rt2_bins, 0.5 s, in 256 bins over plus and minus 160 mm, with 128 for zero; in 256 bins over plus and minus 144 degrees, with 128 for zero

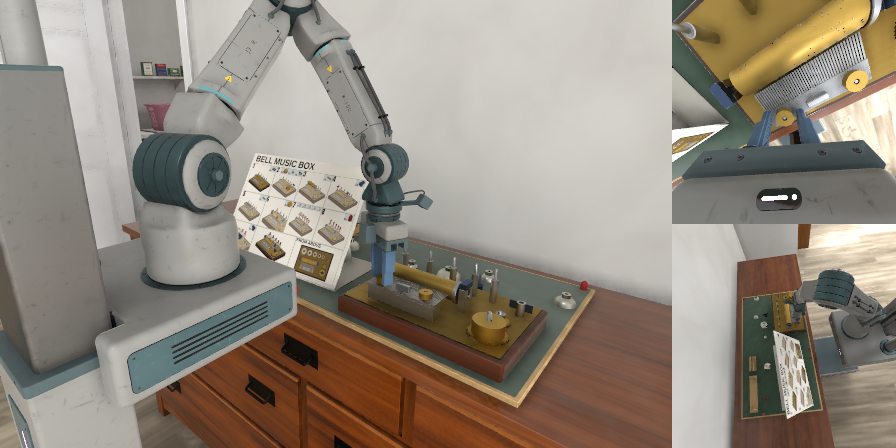R 373 -160 105, 1 0 -100, -45 -89 0, 35. Base. Camera -273 -589 462, 72 62 -31, 65 -76 0

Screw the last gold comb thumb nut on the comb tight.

0 128 128 128 128 128 181 174 128 128 128
